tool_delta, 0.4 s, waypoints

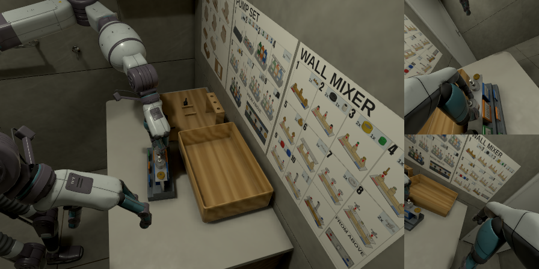R -184 500 264, 1 100 0, 99 -1 12, 119, tips 21 -14 152, 30 130 154, 6 130 154. L -143 675 636, -1 100 0, -57 -1 82, 14, tips 23 -34 154, 24 -81 154, 8 -55 79. Camera 1711, 2 69 72, 100 -2 0

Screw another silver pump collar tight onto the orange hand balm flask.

R499500501t500500500i500500500m500500500 L499499499501501465501t499500500i500499500m500500500
